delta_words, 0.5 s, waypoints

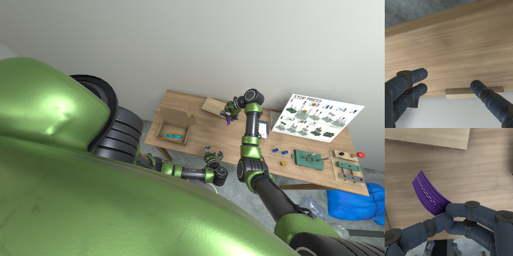R 230 726 421, 0 100 0, 97 0 -23, 0, tips 0 -3 129, 12 5 132, -12 2 130. L 147 849 239, 32 72 62, -84 -9 54, 58, tips 0 38 146, 12 -37 147, -12 -37 147. Base. Camera 919, 0 90 44, 100 0 0

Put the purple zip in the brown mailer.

R left 3 up 1 near 2 tipaway 0t500509493i500490494m500494496 L left 2 up 1 near 2 tipaway 0 open 1t500500500i500499500m500501500 B415540546
